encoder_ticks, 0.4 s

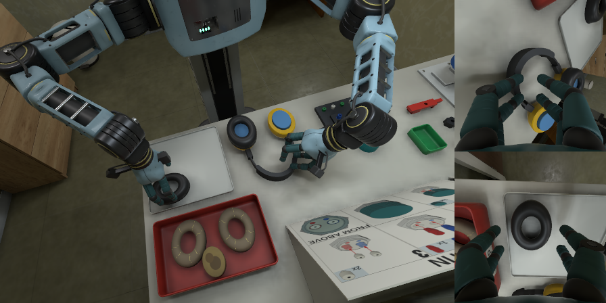R joints 102 67 -107 108 -88 83 43, 453 -306 71, 1 0 -100, -100 6 -1, 91, tips 19 -53 131, 19 53 131, -19 53 131, -19 -53 131. L joints 81 20 -88 57 -62 86 -99, 515 39 59, -35 -45 -82, -58 -58 57, 20, tips 19 18 131, 19 -18 131, -19 -18 131, -19 18 131. Torso joints 621. Base. Camera 761 -156 626, -50 6 -86, 34 93 -13
3206,2811,833,3274,1052,2988,2539,91,19,-53,131,19,53,131,-19,53,131,-19,-53,131,2972,2274,1052,2702,1346,3024,923,20,19,18,131,19,-18,131,-19,-18,131,-19,18,131,621,0,0,2048

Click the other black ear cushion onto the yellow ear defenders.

3204,2810,816,3270,1048,2973,2535,91,19,-53,131,19,54,131,-19,53,131,-19,-53,132,2965,2274,1052,2701,1345,3015,916,20,19,18,131,19,-18,131,-19,-43,134,-19,18,131,620,0,0,2048
